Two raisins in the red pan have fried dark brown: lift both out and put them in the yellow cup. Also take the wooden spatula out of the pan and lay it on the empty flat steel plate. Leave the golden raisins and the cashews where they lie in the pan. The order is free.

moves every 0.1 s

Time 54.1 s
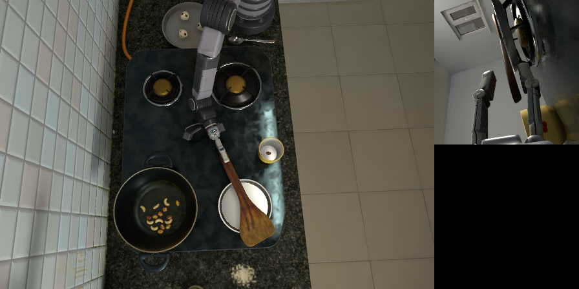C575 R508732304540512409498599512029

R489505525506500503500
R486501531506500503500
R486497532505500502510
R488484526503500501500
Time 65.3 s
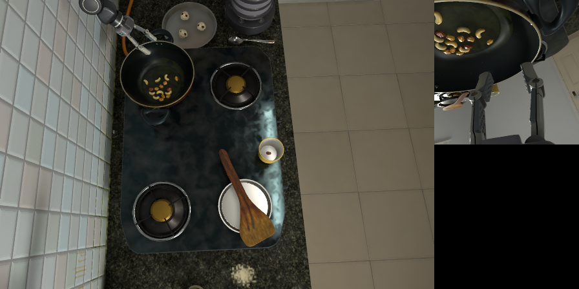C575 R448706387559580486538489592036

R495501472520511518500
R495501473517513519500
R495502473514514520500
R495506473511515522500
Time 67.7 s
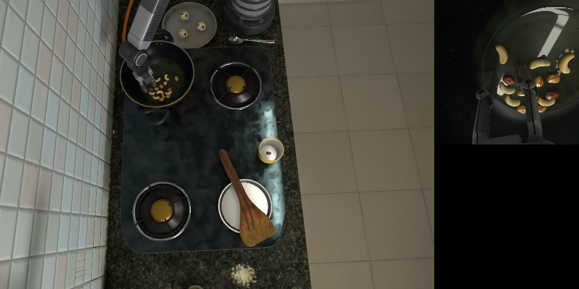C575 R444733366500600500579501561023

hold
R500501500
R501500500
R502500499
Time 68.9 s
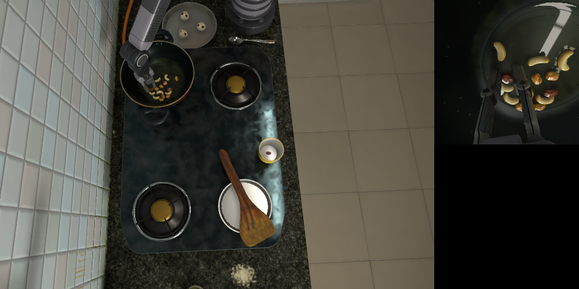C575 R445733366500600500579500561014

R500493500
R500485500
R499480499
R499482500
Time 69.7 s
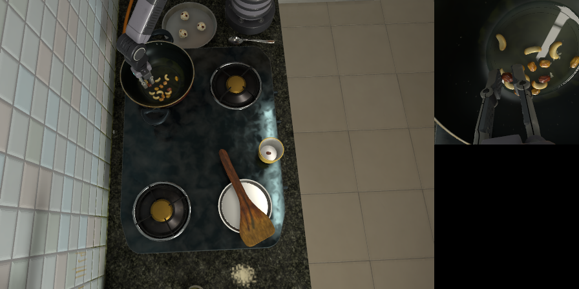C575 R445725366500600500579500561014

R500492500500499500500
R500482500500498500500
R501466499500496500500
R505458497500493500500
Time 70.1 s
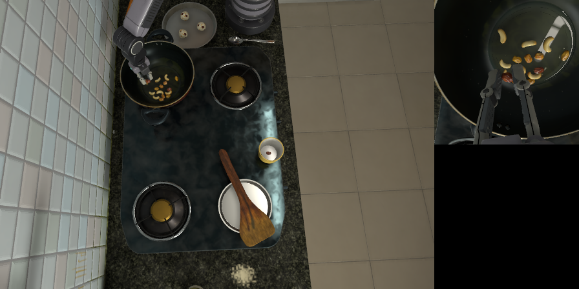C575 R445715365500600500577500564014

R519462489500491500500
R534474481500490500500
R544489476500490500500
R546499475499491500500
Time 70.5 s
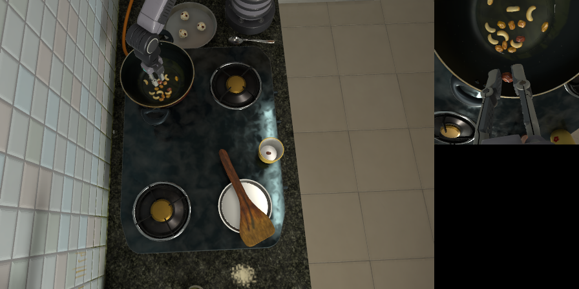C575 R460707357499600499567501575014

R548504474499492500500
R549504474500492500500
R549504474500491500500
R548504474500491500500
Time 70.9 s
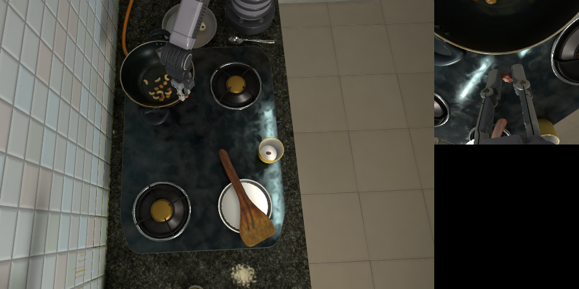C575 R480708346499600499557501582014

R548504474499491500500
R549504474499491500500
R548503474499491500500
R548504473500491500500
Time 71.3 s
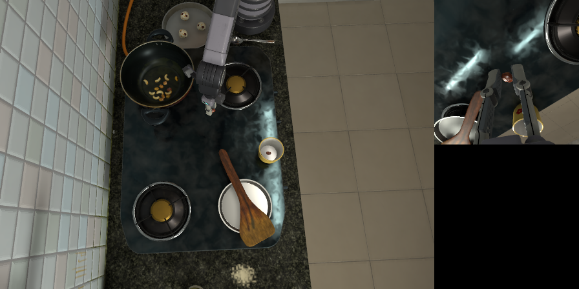C575 R500710335499600498546502589014

R548504473500492499500
R548504474499492499500
R549504474499491500500
R549505474499491500500
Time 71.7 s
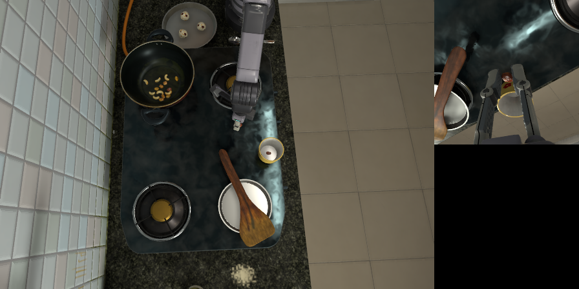C575 R521711324499600497534503594014

R548506474499491500500
R546508475499492500500
R543516477500492500500
R538524480500492500500
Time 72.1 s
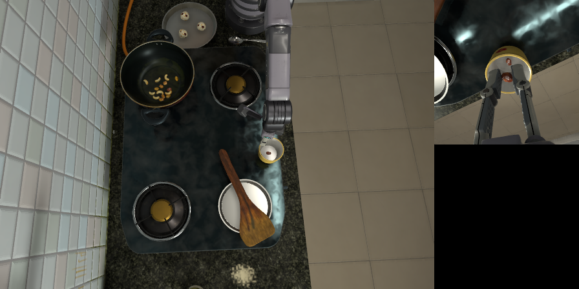C575 R540717314500600497522503597014

R527524486500494500500
R515518491499496499500
R507509496
R502503499
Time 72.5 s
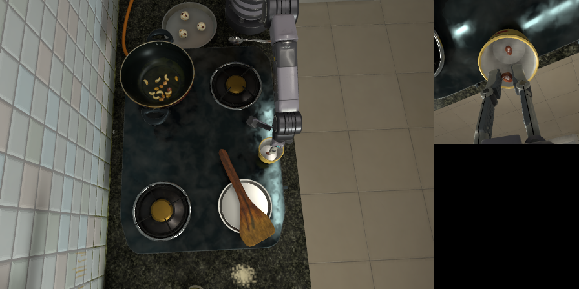C575 R546723310501600496517503598014

hold
hold
R502508500
R504518501
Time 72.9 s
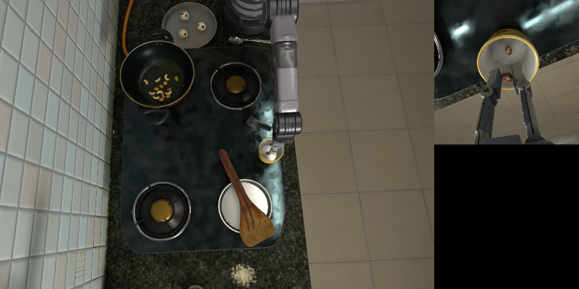C575 R546724310501600496517504598014

R503529501
R501532499
R500529499
R500520499500500500510
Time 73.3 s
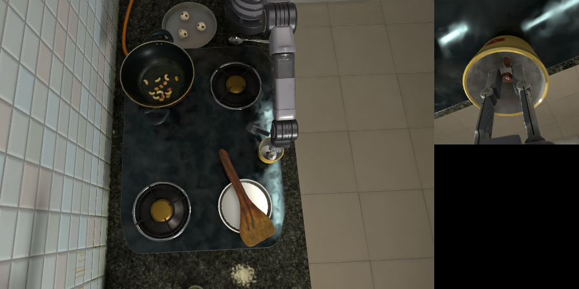C575 R547737310501600497517503598014

R500511500500500501508
hold
R500501500500500500500
R500500500
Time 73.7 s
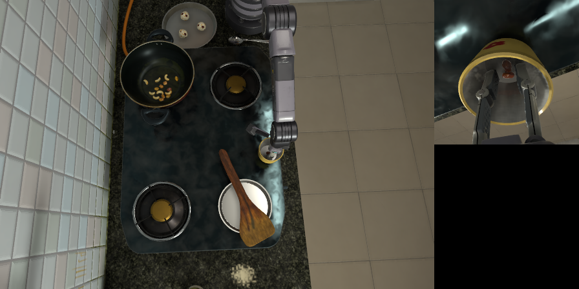C575 R547739310500600497517503598022

hold
hold
R500491500
R500481500
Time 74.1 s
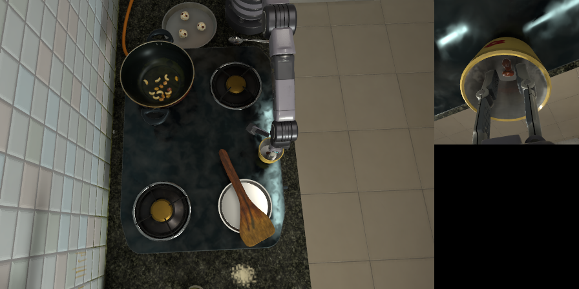C575 R547736310500600496517503598022

R500466501
R498455503
R489452508500504500500
R478456515500508500500
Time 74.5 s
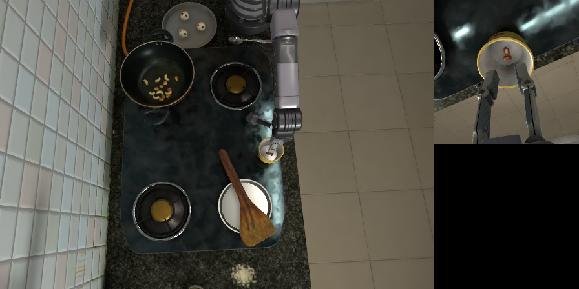C575 R544719313500600496521504598022

R468464521501511500500
R462471524501513500515
R457482527501513500500
R455490528501513500500
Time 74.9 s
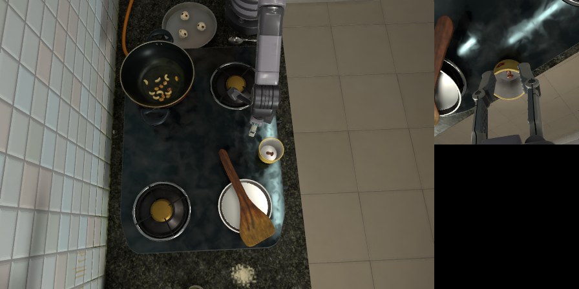C575 R527708323500600497538503592033

R453495529501513500500
R453498530500513500500
R453499530500513500500
R453499530501513500500
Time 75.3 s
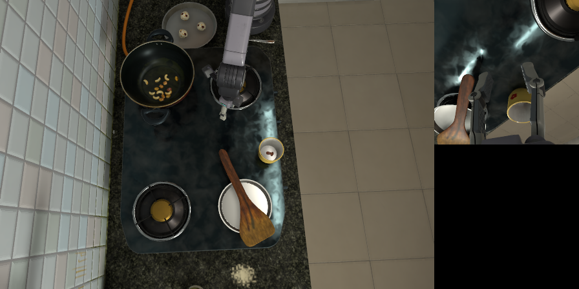C575 R510707334500600497553502585037

R453499529501513500500
R454499530501513500500
R454498530501513500500
R453499530501513500500
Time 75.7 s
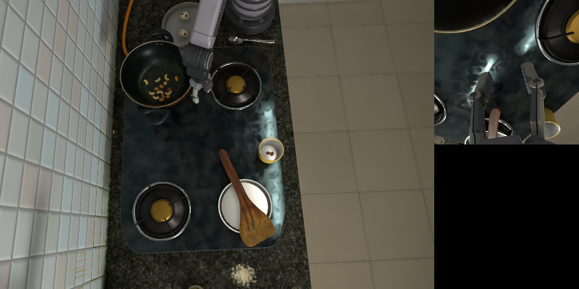C575 R488707349500600499570501571037

R453499529500513500500
R453500529500513500500
R453502530501513500500
R456507528501513500500
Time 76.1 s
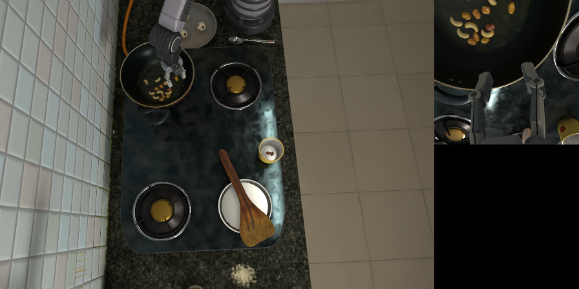C575 R469707361500600499582500557037

R466522522501511500500
R478536515500509500500
R489535508500506500500
R496525503500504500500
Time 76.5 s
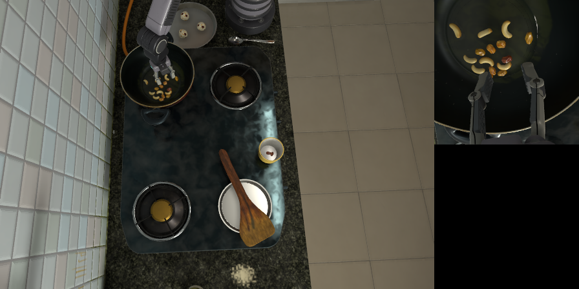C575 R460720367500600500588500547037

R500512500
hold
hold
hold
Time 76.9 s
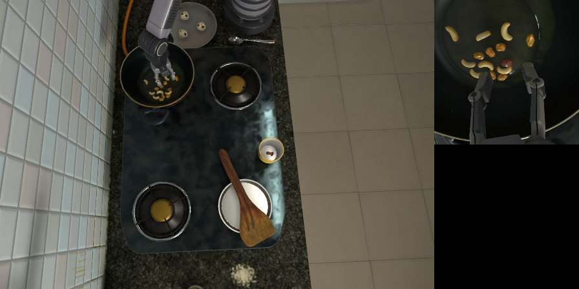C575 R460722367500600500589500546037

R500505499500500500486
R500511499
R501518499
R501522499
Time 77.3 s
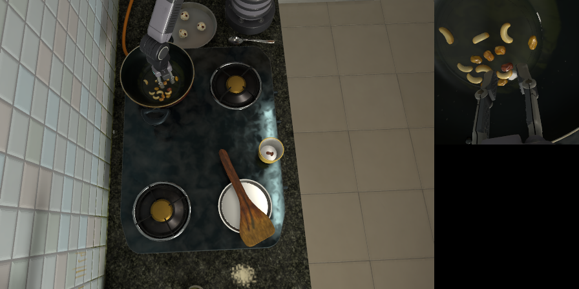C575 R461726366500600500589500546024

R501520499
R500516500
R500511500
R500509500
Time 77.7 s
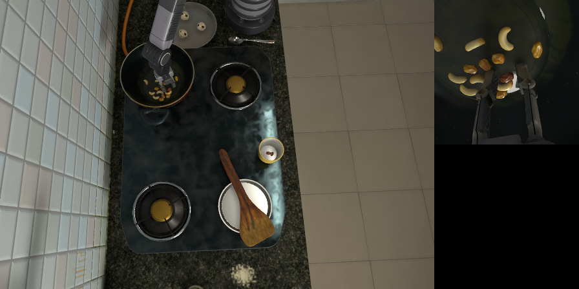C575 R461733366500600500589500546023

R500505500
hold
hold
R500501500
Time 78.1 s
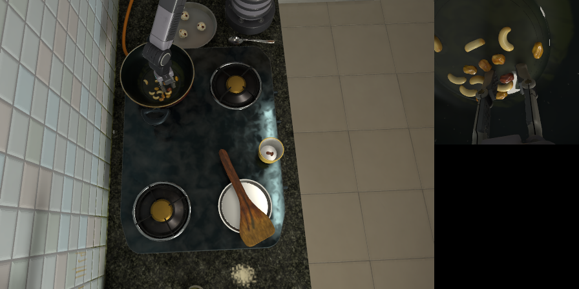C575 R461733366500600500589500546023

R500500500
R501500498
R501500497500499500490
R501500498500499500484
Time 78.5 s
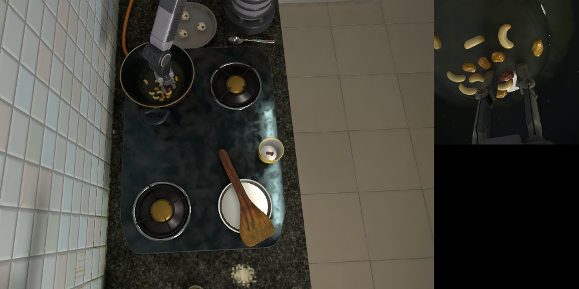C575 R461733365500600500589500546021

R500500499500500500500
hold
hold
hold
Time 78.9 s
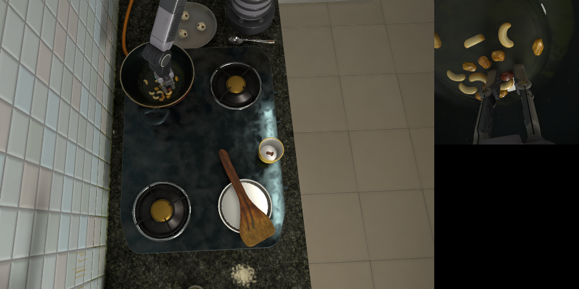C575 R461733365500600500589500546016

hold
hold
R499493500
R499483500500499500500
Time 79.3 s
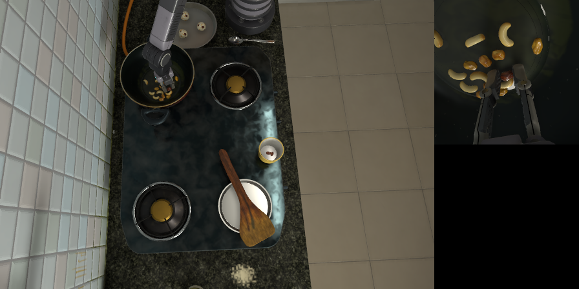C575 R461731365500600500589500546016

R500469500500494500500
R501459500500488500500
R503451497500483500500
R507451494501479500500
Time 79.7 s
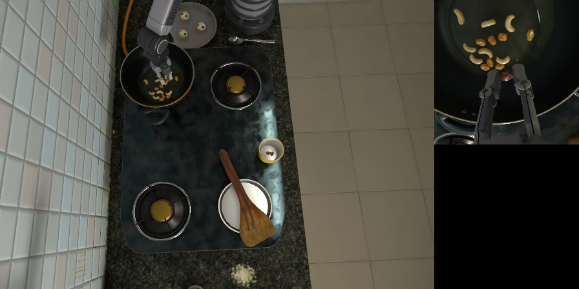C575 R462714365500600500578500562016

R519464487501475500500
R532481480500473500500
R540494475500471500500
R543501473500471499500
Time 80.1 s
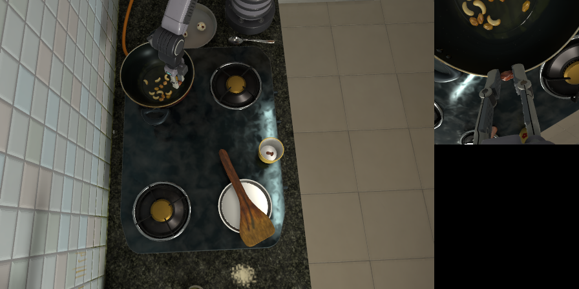C575 R475706356500600500548500588016

R545505472500471499500
R545505472500471500500
R545505472500471500500
R544504472500471500500
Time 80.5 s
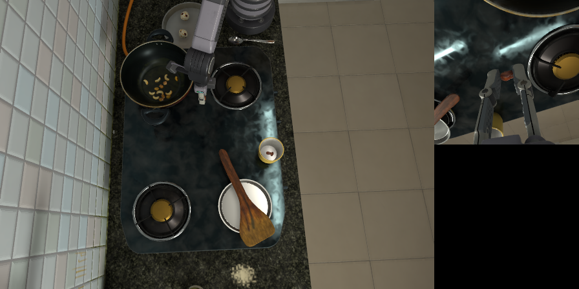C575 R494708344500600500507500600016

R545504471500471499500
R544504471500471499500
R545505472500471500500
R545505472499471500500
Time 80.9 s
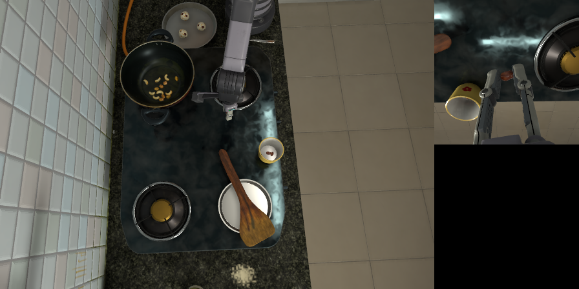C575 R513710332500600500465499594016

R545504472499471500500
R544504472500471499500
R544506472500471500500
R544509472500471500500
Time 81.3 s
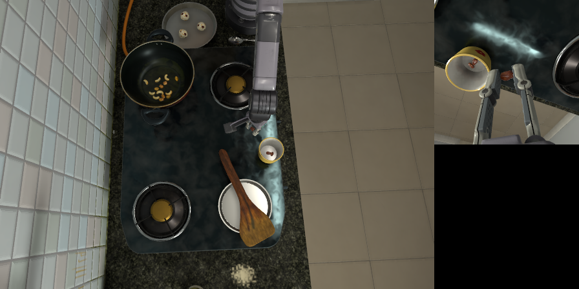C575 R531712320500600500429500571016

R542516474500472500500
R537522477500474499500
R526522484500480500500
R515518490500488500500
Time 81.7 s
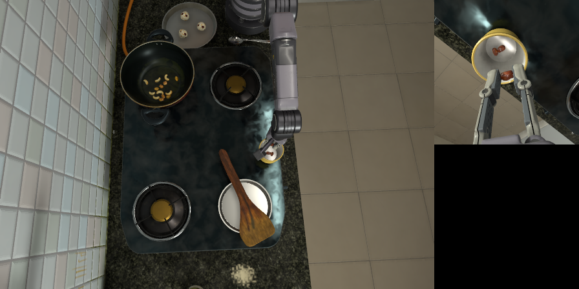C575 R544719312500600500411500546016

R507510495500495500500
hold
hold
R499500500500500500500
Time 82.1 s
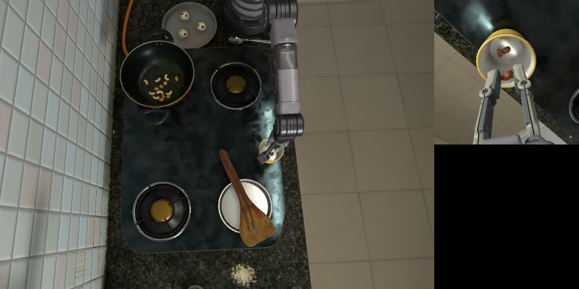C575 R546722311500600500409500542016

hold
R500501501
R501505501
R501511502
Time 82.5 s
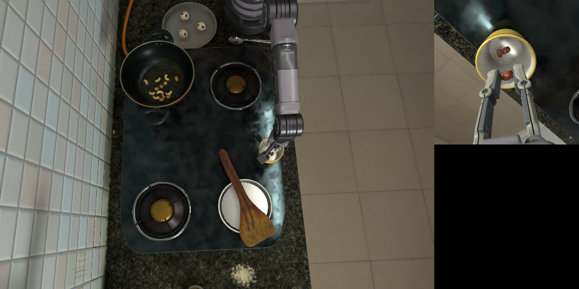C575 R546723311500600500409500541016

R501520502
R501526502
R501527501
R500524500
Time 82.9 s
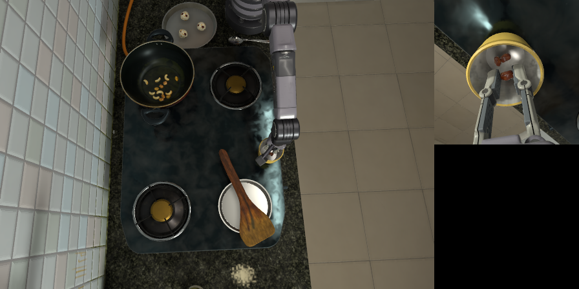C575 R546734311500600500409500541016

R500520500
R500513500500500500510
R500507500500500500508
R500503500
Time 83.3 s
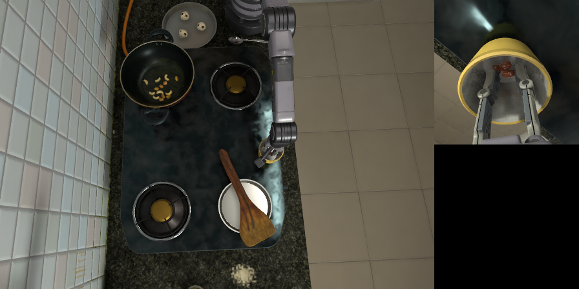C575 R546739311500600500409500541022

hold
hold
hold
R500491500
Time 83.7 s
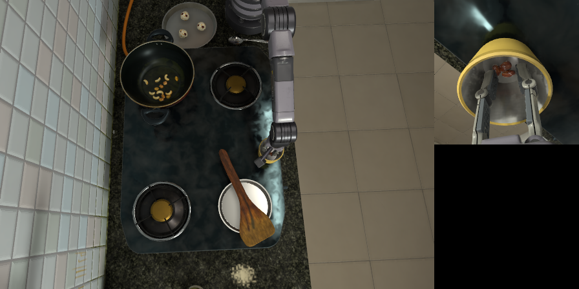C575 R546739311500600500409500541024

R500481500
R500467499
R499456501501500499515
R490452506506501494500
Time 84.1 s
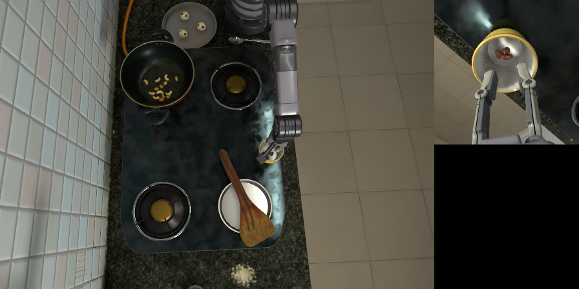C575 R546723312501600501409500541026

R479457514511502488500
R470464522514503482500
R467471528514504479500
R465480534511505478500
